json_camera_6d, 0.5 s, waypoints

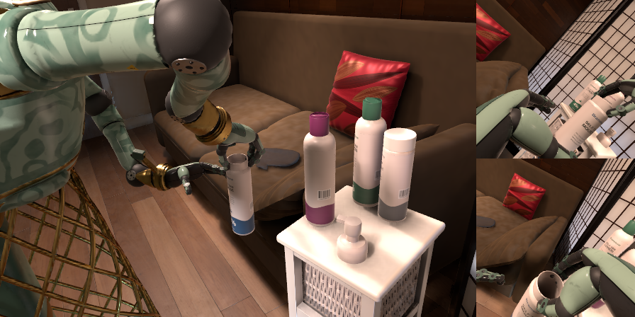R 0 7 687, -2 70 72, 92 -27 29, 33, tips 12 16 104, 17 63 105, 3 61 105. L -65 51 770, 59 31 -75, -80 35 -48, 81, tips 13 10 103, 18 -89 104, 3 -90 105. Camera 1162, -11 -88 -46
{"right": {"position": [0.000, 0.007, 0.687], "rotation": [-0.395, -0.666, 0.633, 0.919, -0.269, 0.290], "gripper": 0.033, "thumb": [0.012, 0.016, 0.104], "index": [0.017, 0.063, 0.105], "middle": [0.003, 0.061, 0.105]}, "left": {"position": [-0.065, 0.051, 0.770], "rotation": [-0.114, -0.882, -0.458, -0.802, 0.354, -0.481], "gripper": 0.081, "thumb": [0.013, 0.010, 0.103], "index": [0.018, -0.089, 0.104], "middle": [0.003, -0.090, 0.105]}}

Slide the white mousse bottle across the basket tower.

{"right": {"position": [-0.031, 0.026, 0.689], "rotation": [-0.536, -0.618, 0.575, 0.841, -0.330, 0.429], "gripper": 0.019, "thumb": [0.015, 0.036, 0.099], "index": [0.017, 0.050, 0.102], "middle": [0.003, 0.054, 0.103]}, "left": {"position": [-0.064, 0.051, 0.770], "rotation": [-0.115, -0.882, -0.457, -0.802, 0.354, -0.481], "gripper": 0.081, "thumb": [0.013, 0.010, 0.103], "index": [0.018, -0.089, 0.104], "middle": [0.003, -0.089, 0.105]}}
